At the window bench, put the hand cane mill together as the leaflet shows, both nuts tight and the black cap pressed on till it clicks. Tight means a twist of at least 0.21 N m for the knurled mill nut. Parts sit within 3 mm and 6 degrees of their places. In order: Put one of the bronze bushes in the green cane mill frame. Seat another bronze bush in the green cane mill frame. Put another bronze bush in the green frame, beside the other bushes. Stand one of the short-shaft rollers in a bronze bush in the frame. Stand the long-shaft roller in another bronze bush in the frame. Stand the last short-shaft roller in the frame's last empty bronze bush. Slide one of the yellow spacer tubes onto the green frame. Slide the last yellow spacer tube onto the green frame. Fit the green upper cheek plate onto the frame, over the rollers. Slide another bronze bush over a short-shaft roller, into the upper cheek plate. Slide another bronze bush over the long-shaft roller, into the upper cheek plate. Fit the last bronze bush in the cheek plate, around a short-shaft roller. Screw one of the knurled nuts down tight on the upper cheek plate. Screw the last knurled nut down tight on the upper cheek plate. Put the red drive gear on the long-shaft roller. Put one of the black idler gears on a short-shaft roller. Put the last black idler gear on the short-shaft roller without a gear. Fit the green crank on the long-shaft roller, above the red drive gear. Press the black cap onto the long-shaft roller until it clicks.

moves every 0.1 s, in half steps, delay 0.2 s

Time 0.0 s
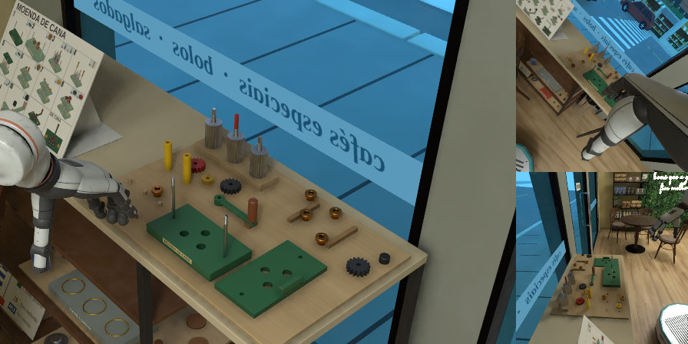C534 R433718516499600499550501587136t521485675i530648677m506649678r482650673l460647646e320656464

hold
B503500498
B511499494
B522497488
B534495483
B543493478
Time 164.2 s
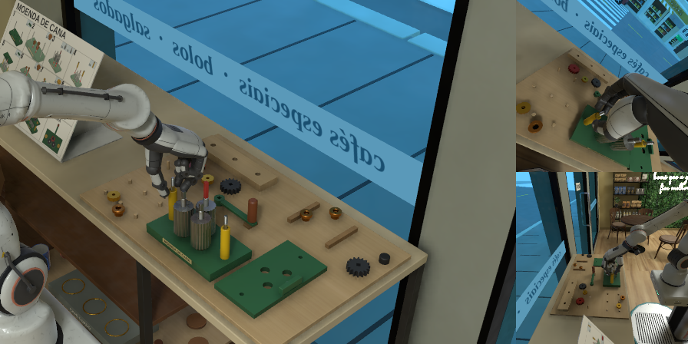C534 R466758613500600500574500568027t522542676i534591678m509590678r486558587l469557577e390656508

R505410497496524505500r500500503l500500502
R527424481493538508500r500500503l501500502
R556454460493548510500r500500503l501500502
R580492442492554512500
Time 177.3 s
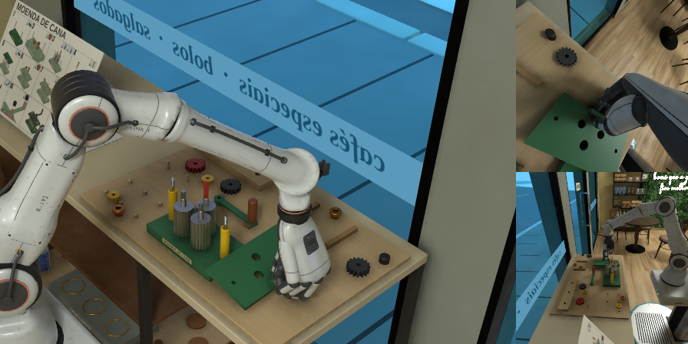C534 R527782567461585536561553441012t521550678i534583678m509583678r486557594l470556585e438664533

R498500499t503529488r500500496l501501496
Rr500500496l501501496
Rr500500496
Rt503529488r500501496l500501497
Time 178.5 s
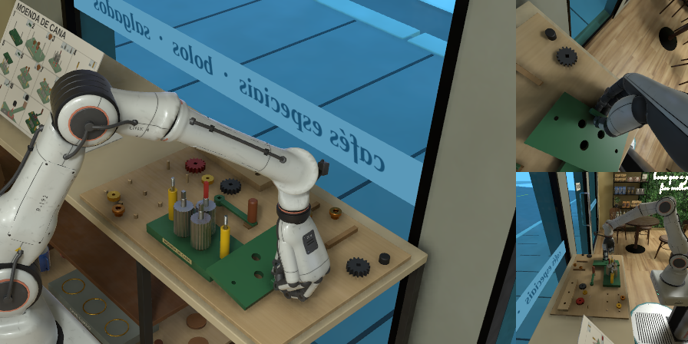C534 R527782568462585536561552441008t521553676i533582677m508582677r486558581l469559573e438664533

R501486496i498487496r499502499
R506484493501500498500
R510484488499500498500
R510484486497500497500
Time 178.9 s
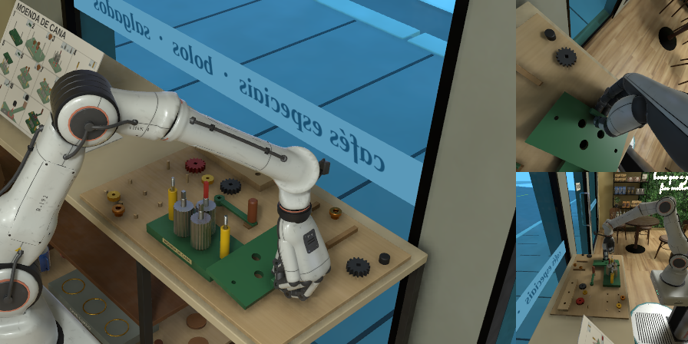C534 R527781567462585535561552441008t521553676i533582677m508583677r486560580l469559572e438664533

R511480484497500497500
R510482488495500494500
R507484490493500494500
R504488493493500494500
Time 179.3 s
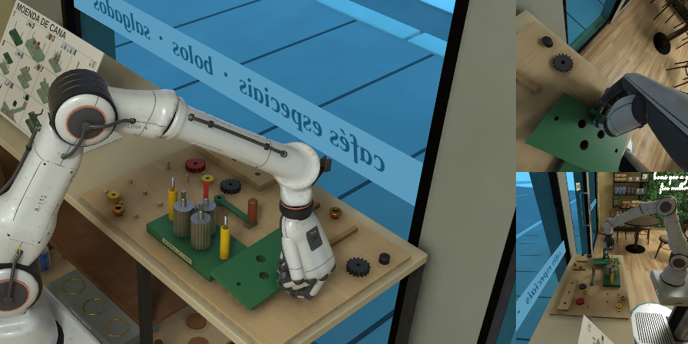C534 R530779564465588532563548439008t521552676i533582678m508582677r485561579l469560572e437664533

R504488493495500494500
R502492494497500495500
R501494496
hold
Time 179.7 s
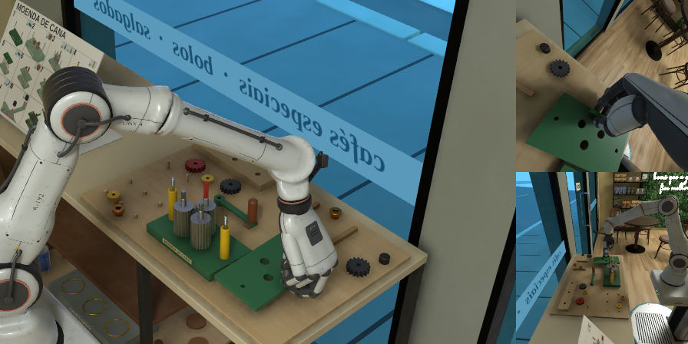C534 R531778563470591528566541437008t521552676i533582678m508582677r485561579l469560572e435663533

R501494498501500502500
hold
hold
hold
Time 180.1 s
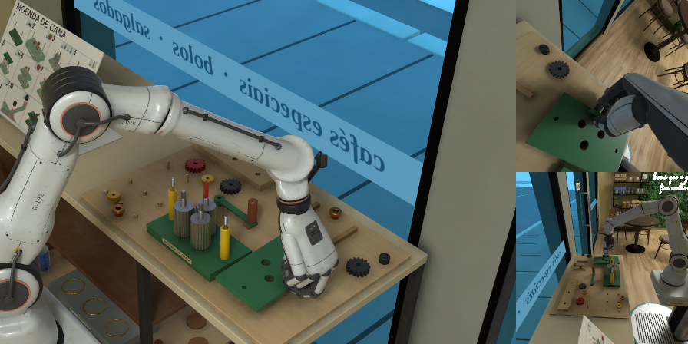C534 R532778562471592527566539436008t521552676i533581678m508582677r485561579l469560572e435663533

hold
hold
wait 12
R498480499
R498466499
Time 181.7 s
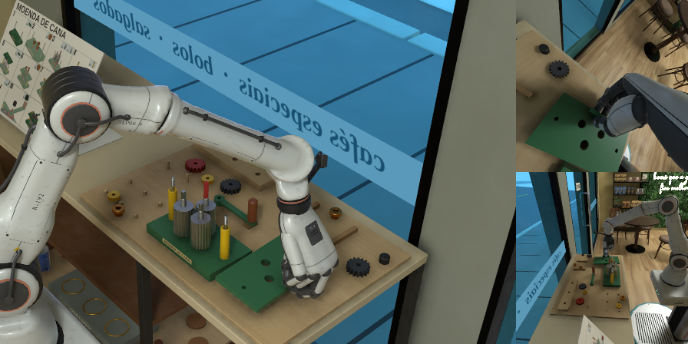C534 R532778562471592527566539436008t521552676i533581678m508582677r485561579l469560572e435663533

R499458498t502529488
R499458498502500501500
R498444499501500498500
R496428501499500496500
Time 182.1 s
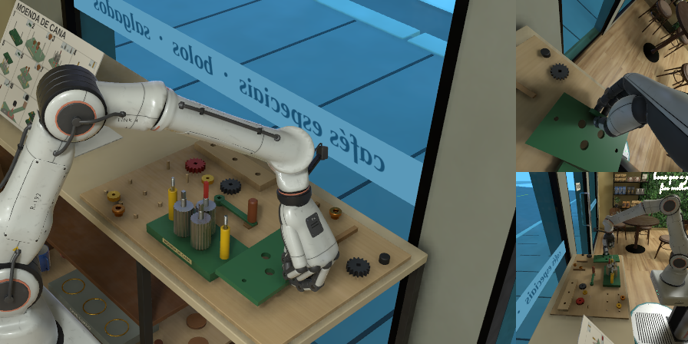C534 R532772562471592527566539436008t521552676i533581678m508583677r485561579l469560572e433662532

R496416501497500495500
R496414499497500497500
R498414499499498498500
R498414499499498498500
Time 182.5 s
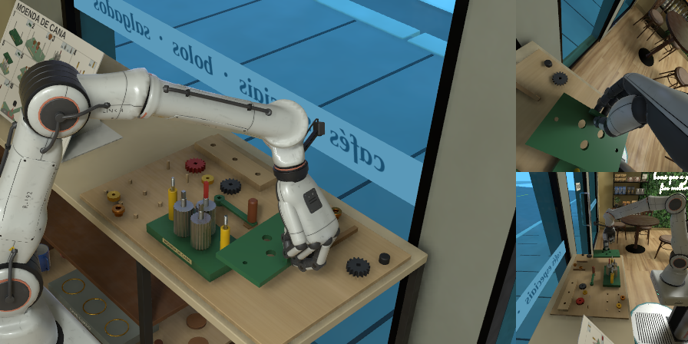C534 R532758562476594524568534435008t521552676i533581677m508583677r485561579l469560572e427660531

R496414501
R491418503501502502500
R477438508503512503500
R463460512503524503500
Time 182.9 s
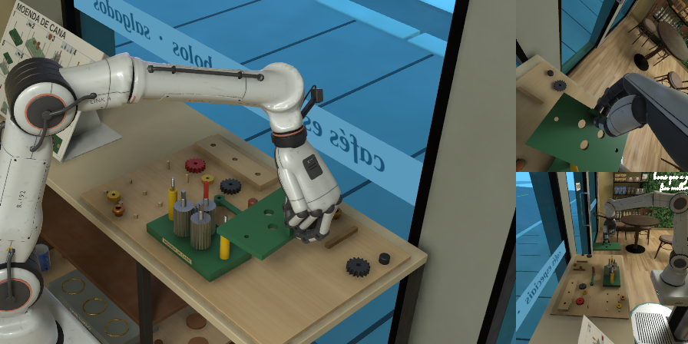C534 R532742562479595522569530434008t521552676i533581677m508582677r485561579l469560572e422658530

R452476515501534502500
R449486516501540504500
R444492519503544505500
R441496522503544505500
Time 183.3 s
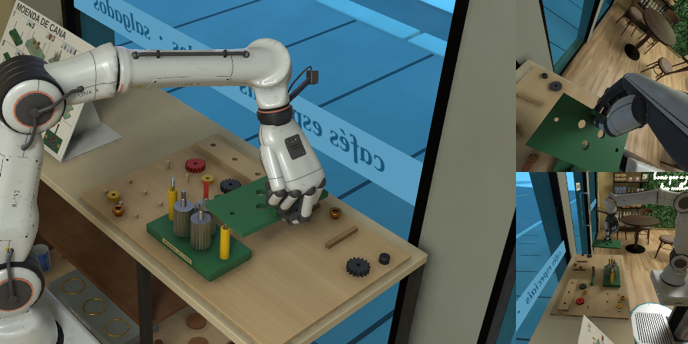C534 R524733566485595526555530422008t521552676i533581677m508582677r485561579l469560572e417657529

R439494522501544504500
R437496521501544504500
R439496522503542505500
R439496524503544505500
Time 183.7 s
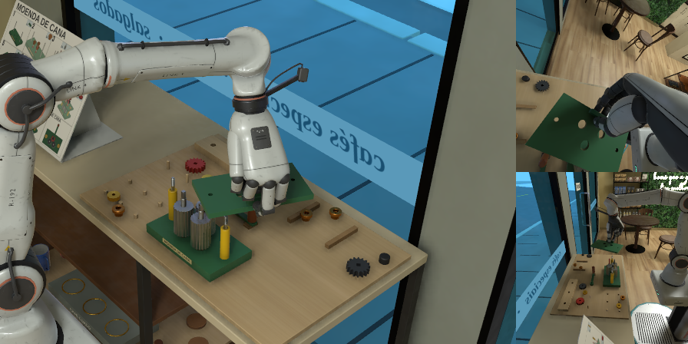C534 R512733571494595529525530408008t521552676i533581677m508583677r485561579l469560572e413656529

R437498523503544505500
R437498523503544503500
R439496524503544503500
R439496524503544503500
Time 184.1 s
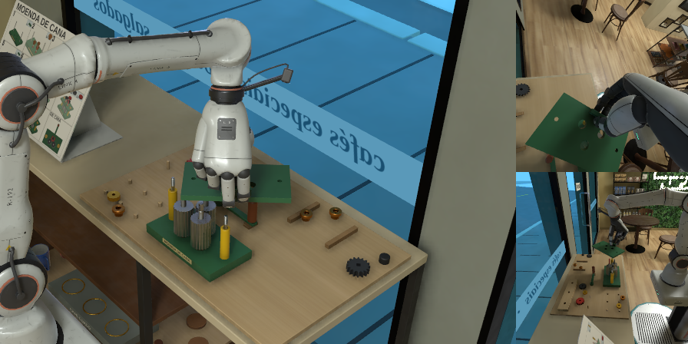C534 R499733576504595529494530405008t521552676i533581677m508583677r485561579l469560572e410656529

R439496524503544503500
R439496524503544503500
R441496522503544503500
R444498521503544503500
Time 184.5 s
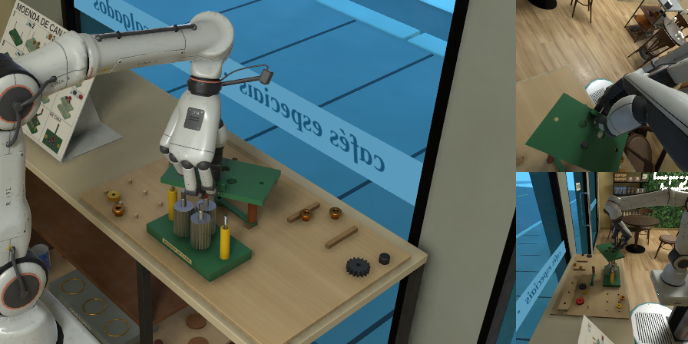C534 R487733581514595526463530412008t521552676i533581677m508582677r485561579l469560572e407655528

R448498520504542501500
R456500516504540501500
R462504514504528501500
R470510510504514501500
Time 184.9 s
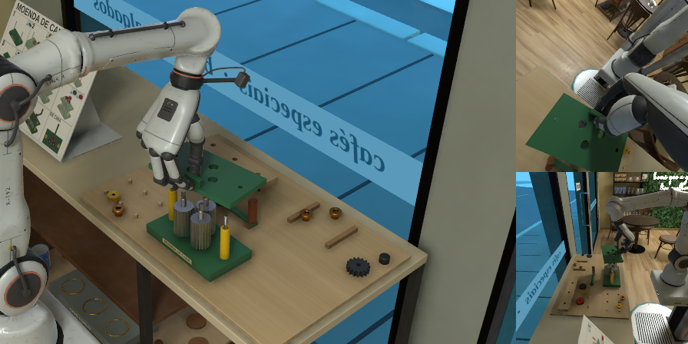C534 R476733586522595520437530428008t521552676i533581677m508582677r485561579l469560572e406655528

R482520505504506501500
R491528502
R498528499
R499526498
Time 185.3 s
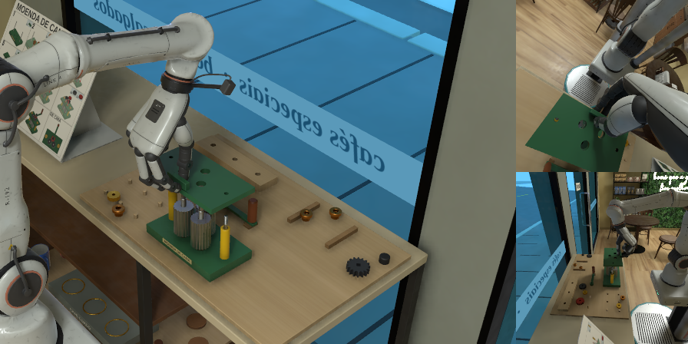C534 R471737588523596518429529436008t521552676i533581677m509582677r485561579l469560572e405655527

R499522498
R499520496
R499510496
R499500498
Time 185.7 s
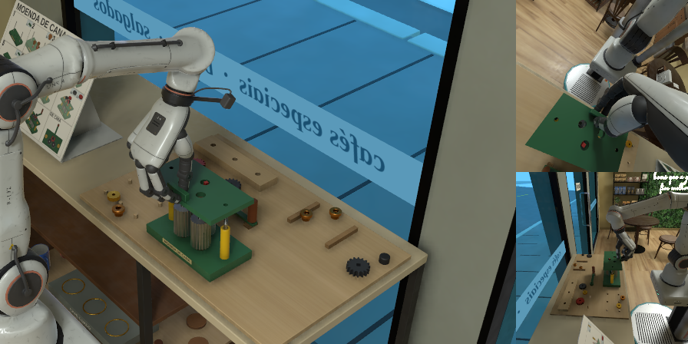C534 R471744588523596518429529435008t521552676i533581677m509582677r485561579l469560572e406655528

hold
R499494498503500497500
hold
R499494498504500495500
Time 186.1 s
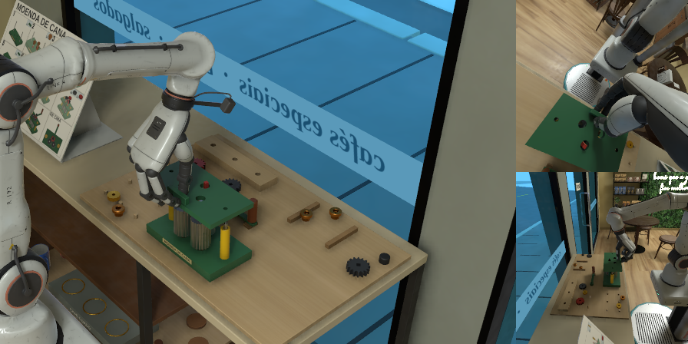C534 R471746588523596518429529435008t521552676i533581677m509582677r485561579l469560572e406655528

hold
hold
hold
hold
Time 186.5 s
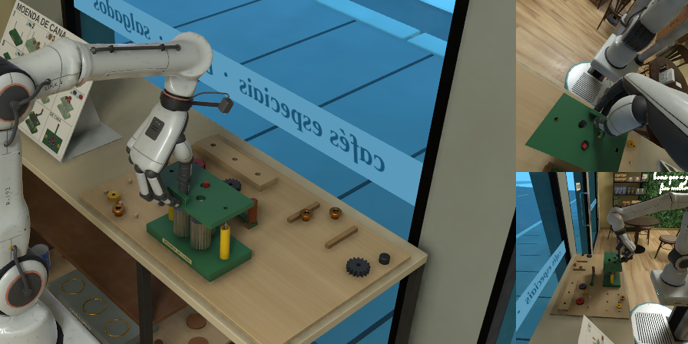C534 R471746588524595519430531436008t521552676i533581677m509582677r485561579l469560572e405655527

R499494496
hold
hold
R501492498501500496500
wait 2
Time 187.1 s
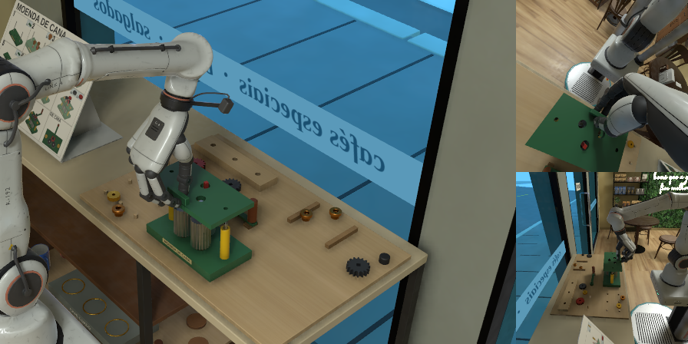C534 R471746588524595519430531436008t521552676i533581677m509583677r485561579l469560572e405655527

R499498498502500499500
R499502498504502501500
R501504498
R501502498
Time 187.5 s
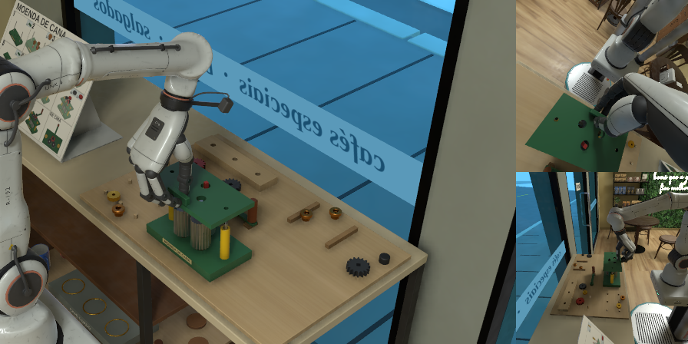C534 R471746588524595519430531436008t521552676i533581677m509583677r485561579l469560572e405655527

hold
R499496496
R497496495
R497496497
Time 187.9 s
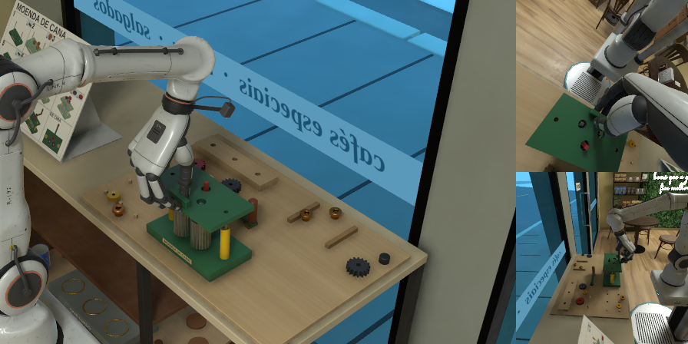C534 R471748588524595519429530436008t521552676i533581677m509582677r485561579l469560572e406655528

R496496499
R498496501
R498498499
R501498498
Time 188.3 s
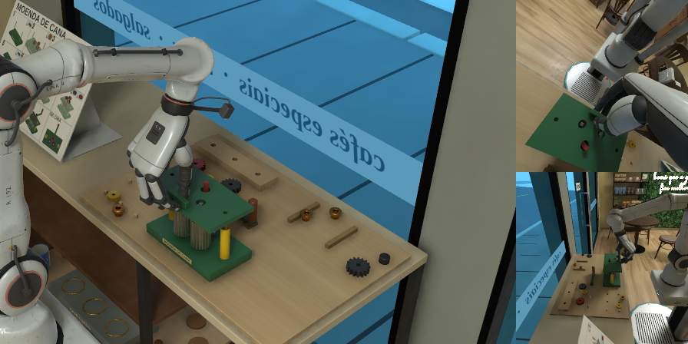C534 R471748588524595519429530436008t521552676i533581677m509582677r485561579l469560572e406655528

hold
hold
hold
R499504498
R499512498
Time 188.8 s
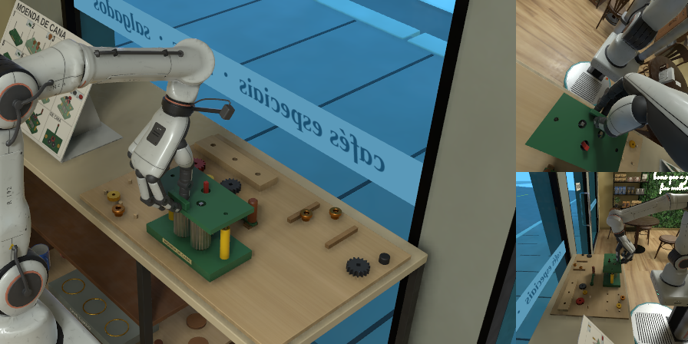C534 R471749588524595519429530436008t521552676i533581677m509582677r485561579l469560572e406655528

R499516498501498496500
R499514498
R499512498
R499508496
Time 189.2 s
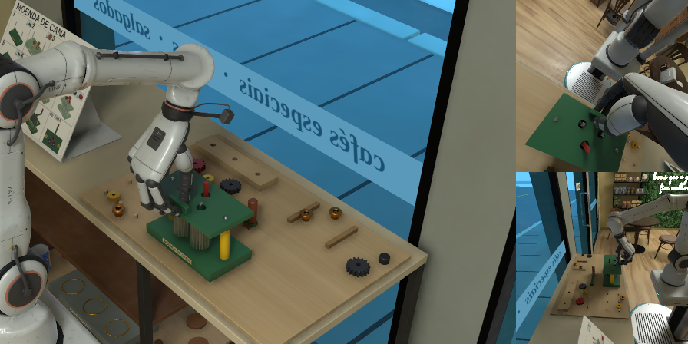C534 R471752588524595519429530436008t521552676i533581677m509582677r485561579l469560572e406655529

R499502496502500499500
R499496498
hold
hold
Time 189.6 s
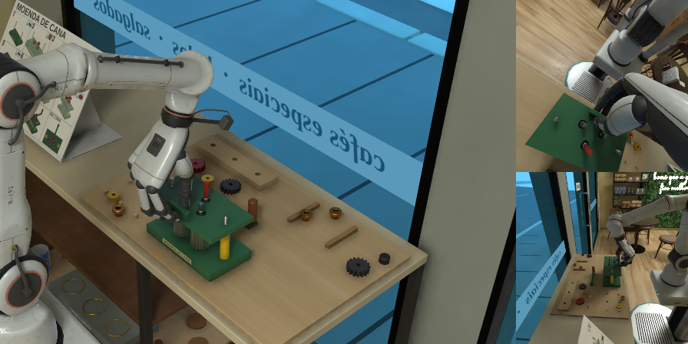C534 R471755588524595519430530436008t521552676i533581677m508582677r485561579l469560572e407655529

R499498498500500500500t501515495i499494498m500493497
R499496498t500501500i500499500m500499500
Rt500499500i500501500m500501500
Rt500499500i500502500m500502500
Rt500499500i500502500m500503500
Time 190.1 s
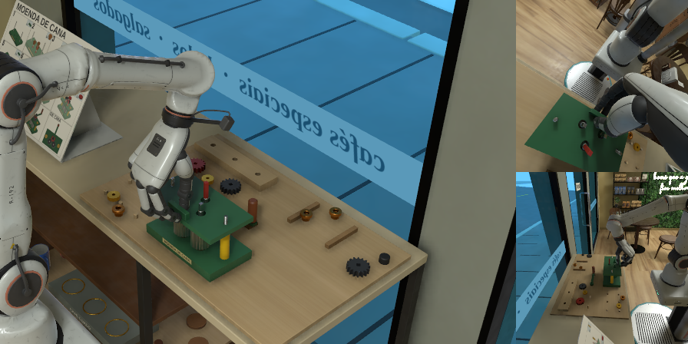C534 R471755588523596518429529436009t521551676i533582678m509582677r485561579l469560572e407655530

Rt500498500i500503500m500503500
Rt500494499i500505500m500505500r500498505l501498505
Rm500503500l500498505
Rt501496500r500498510l501497508
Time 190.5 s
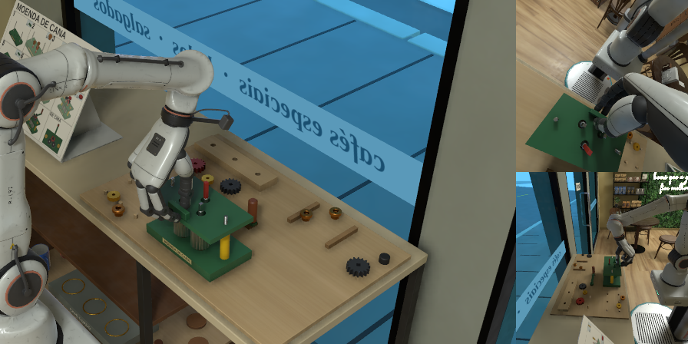C534 R471755588524595519430530436015t520549677i533584678m509586677r485561579l469560572e407655529

R500488500t501496501i501504501m500504501r500498507l500499505
R500464500t501491501i501509501m500509501r500500505l500500504
R491450508499498502500t500491500i500509500m500509500r500500503l501500502
R472458525496498505500m500506500r500500503l501500502
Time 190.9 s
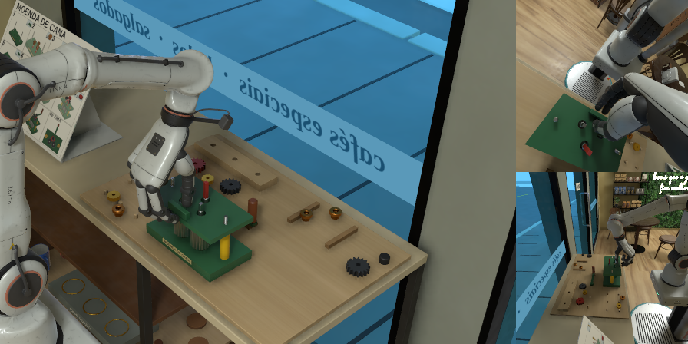C534 R471754588524595519430530436025t521543676i533589678m509589677r486558589l469556580e407655529

R453480547491496508500l501500502
R436508567488494513500i500501500r500499502l500500502
R425528578487492515500
R422538579487494515500l501499501
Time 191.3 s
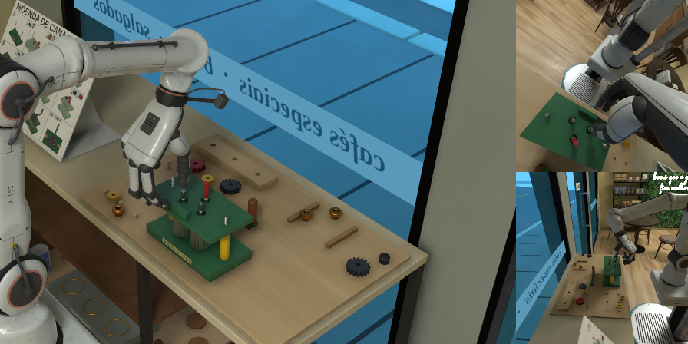C534 R465746593521596517430526434042t521535676i533598678m509598678r486558593l469556583e407655530

R420540579488494513500l501499501
R423542577490494514500
R427550570492494514500
R436562560492494512500
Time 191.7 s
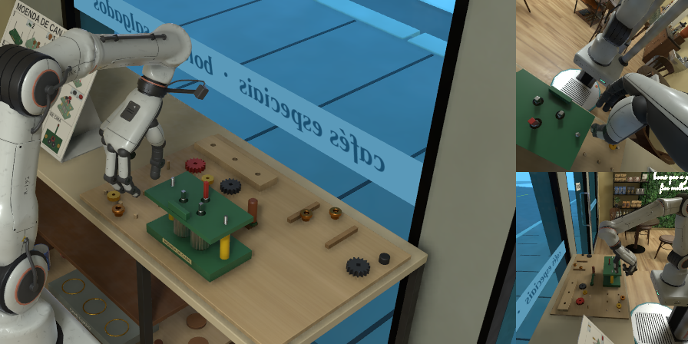C534 R449753610511599506431512428043t521534676i533598678m509598678r486557594l470556584e413659545

R454562543495496509500
R477550520498498506500
R493534502503498505500
R501524496
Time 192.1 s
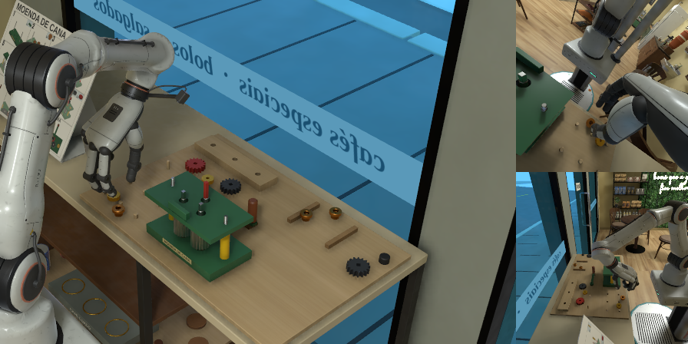C534 R435766623503600498434501425043t521534676i533598678m509598678r486557594l470555585e415666561

R501516496501500502500
hold
R501502498
hold
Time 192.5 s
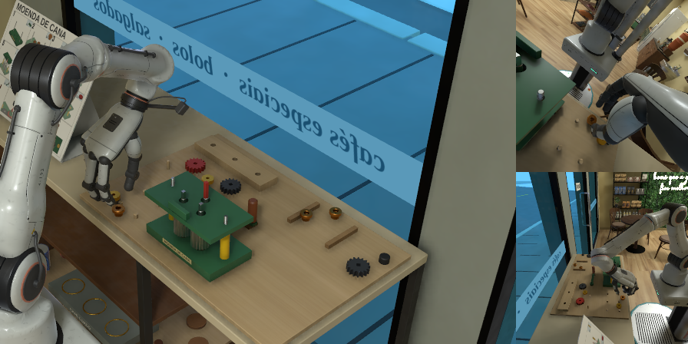C534 R434772624501600498434499425043t521534676i533598678m509598678r486557594l470555585e416667564

hold
hold
R499520498t500505500i500495500m500495500
R499542498
R499548498i500495500m500495500
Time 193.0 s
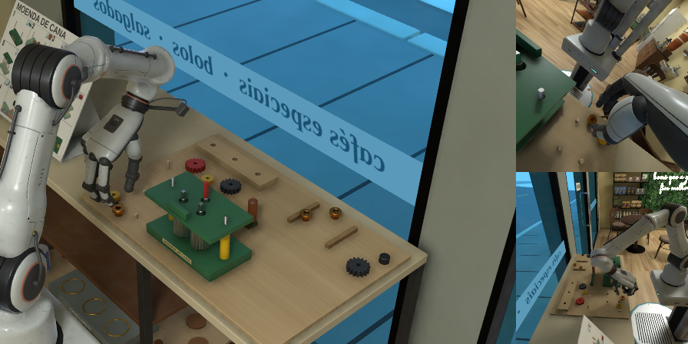C534 R434773624501600499434499425043t521534676i533598678m509598678r486557594l470555585e416668564

R501538496t500504500i500495500m500495500
R501520498i500495500m500495500
R501506496t500503500i500495500m500495500
Rt500504500i500495500m500495500
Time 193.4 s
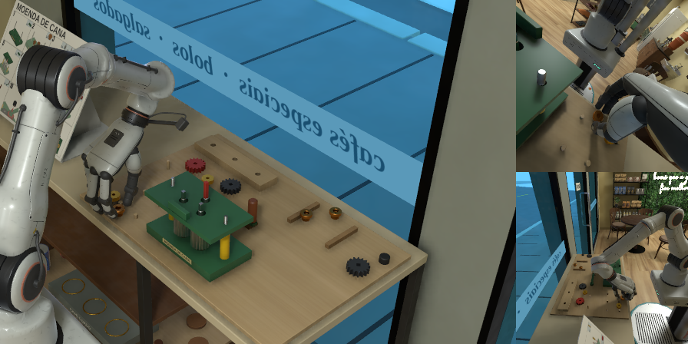C534 R434782624501600498434499425030t521540676i533591678m509591678r486557594l470555585e418670568

R501498498502500501500t500504500i500495500m500495500
Rt500499500i500494500m500498500
Rt501506498i500497498m500497498r500500499l500500499
R499500496t501514496i499495498m500495497r500500496l501500496
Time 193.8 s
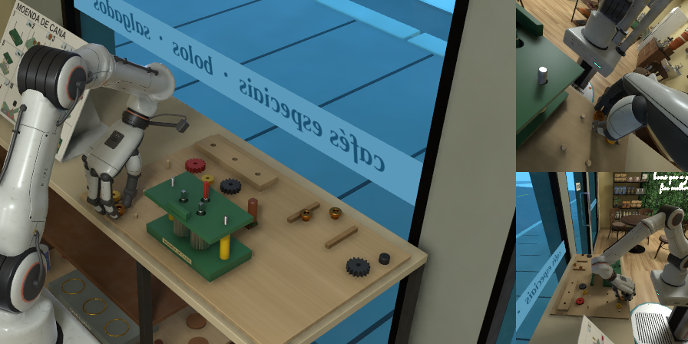C534 R434783624501600499434499425023t521542677i534586679m509586679r486557594l470555585e418670568

Rt502521494i499494497m500493496
Rt502519495i498492498r500500496l501501496
Ri498491497m500492497r500500496l501501496
R501492498r500500496
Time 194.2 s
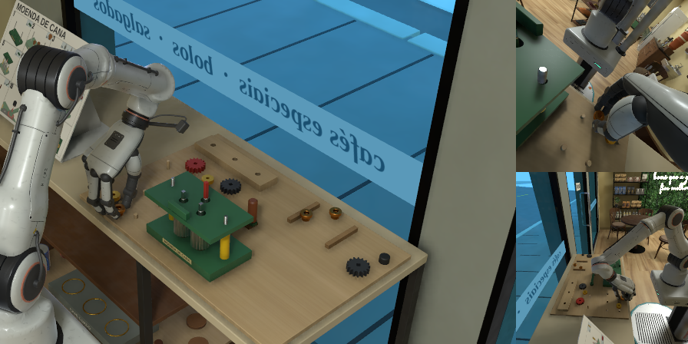C534 R434783624500600499434499425020t522544676i534586678m509586677r486557590l470555581e418670568

R501470498r500501496l500501497
R501442498500498500500t501517495r500501496l500501497
R501416496500484500500
R502400494500472500500r500501496l500501497
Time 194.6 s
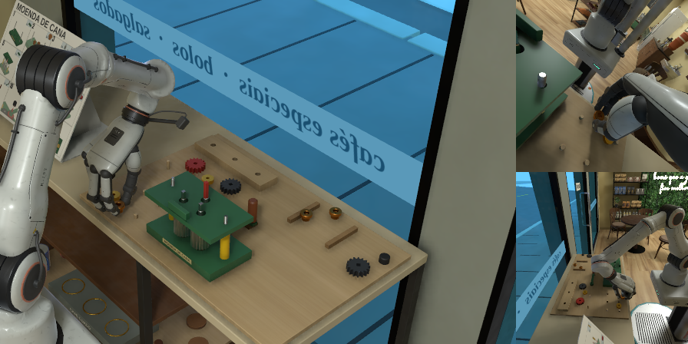C534 R434779624500600499434499425020t522544676i533586678m509586678r486557586l470557577e417669567

R514390488500466500500
R532392476498462499500
R559412457496454499500r499502498l500501499
R582434441497446497500
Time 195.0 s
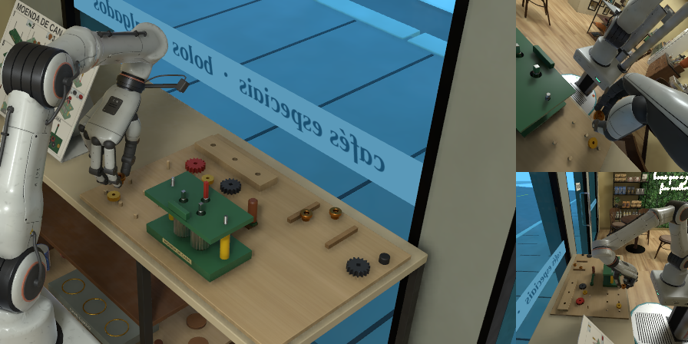C534 R436757622500600501451501413020t522544676i533586678m509586678r486558581l469558573e414665560

R595458432497446497500
R600470430497448497500r500502499
R603476426495450496500
R604476424495450496500
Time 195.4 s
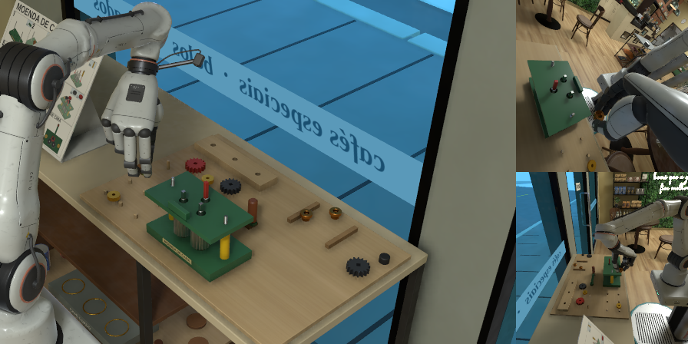C534 R451745612500600501483501401020t522544676i533586678m509586678r486559580l469559573e412661551

R601482426497448497500
R593490432497448497500
R562508454497466495500
R530526476499484496500
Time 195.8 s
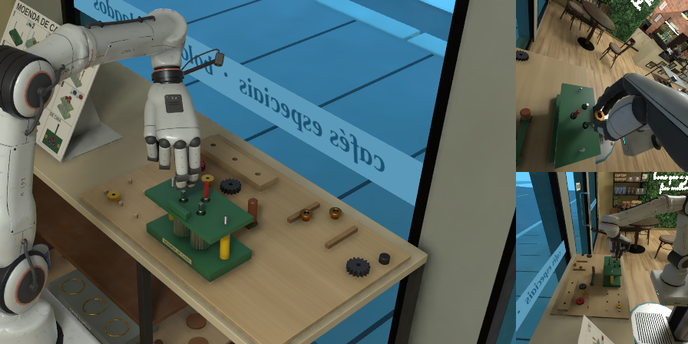C534 R476740595499600500526501403020t522544676i533586678m509586678r486561580l469559573e410657540

R512528489499494496500
R506520493499496498500
R504508495499498498500
R503504497
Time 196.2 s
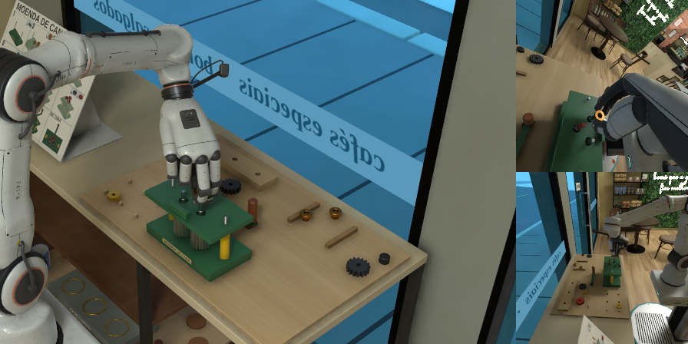C534 R482745590500600500538500407020t522544676i533586678m509586678r486561580l469559573e409656535

hold
hold
R499498498
hold
